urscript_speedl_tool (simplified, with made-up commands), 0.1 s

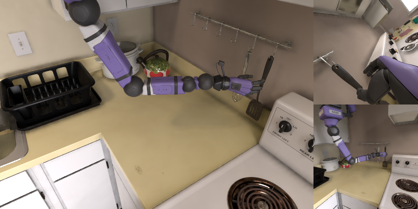R 447 522 862, 83 9 54, 55 -2 -84, 44, tips 15 18 122, 21 77 123, 4 78 123, -13 78 120, -28 79 107. Base. Camera 850, -1 61 79, 100 1 0

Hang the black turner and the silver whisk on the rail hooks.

speedl(in_tool([-0.014, -0.006, -0.180, 0.00, 0.00, 0.00]), a=5)
rq_move(135)
set_thumb([0.000, 0.000, 0.000])
set_index([0.000, 0.000, 0.000])
set_middle([0.000, 0.000, 0.000])
set_ring([0.000, 0.000, 0.000])
set_little([0.000, 0.000, 0.000])
set_base([0.000, 0.000, 0.00])
